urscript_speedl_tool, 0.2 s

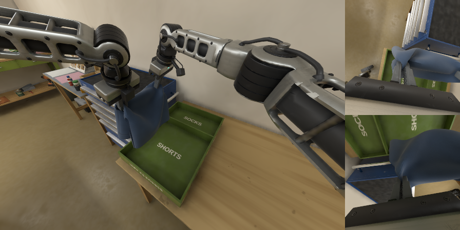R -69 235 492, -32 92 25, -49 6 -87, 4. L -176 236 332, -26 91 32, 58 -12 81, 8. Base. Head 0 40. Camera 1366, 0 65 76, 100 0 0

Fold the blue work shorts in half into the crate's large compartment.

speedl(in_tool([-0.012, 0.006, 0.009, 0.02, -0.01, 0.02]), a=5) # right
rq_move(255) # right
speedl(in_tool([0.020, -0.004, 0.009, 0.00, 0.00, 0.00]), a=5) # left
rq_move(240) # left
set_base([0.000, 0.000, 0.00])
set_head([0.00, 0.00])
